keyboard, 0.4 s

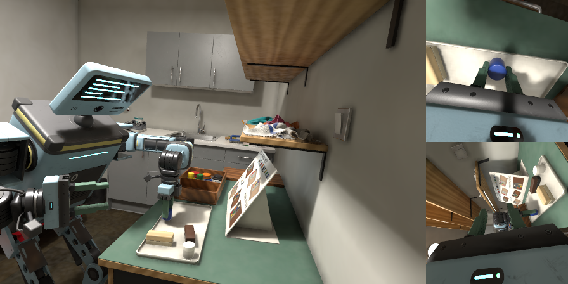R -256 247 558, 87 -1 50, 1 100 0, 44. L -139 419 848, -1 100 0, 18 0 98, 35. Base. Camera 1259, 1 15 99, 100 -9 0

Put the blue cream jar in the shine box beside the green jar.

L> d5 r60 w14 x10
